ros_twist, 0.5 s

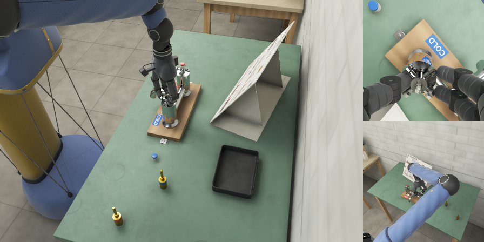R 737 -169 148, 1 0 -100, -64 77 0, 32, tips 0 -28 177, 15 27 178, -15 26 178. Base. Camera 977 -978 894, -16 68 -72, 98 20 -3

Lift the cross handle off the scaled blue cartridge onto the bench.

twist: {linear: {x: 0.003, y: 0.000, z: 0.098}, angular: {x: 0.00, y: 0.00, z: 0.00}}
gripper: {position: 0.016}
thumb: {thumb_x: 0.000, thumb_y: 0.008, thumb_z: -0.002}
index: {index_x: 0.000, index_y: -0.006, index_z: -0.002}
middle: {middle_x: 0.000, middle_y: -0.007, middle_z: -0.001}
cmd_vel: {linear: {x: 0.000, y: 0.000}, angular: {z: 0.000}}
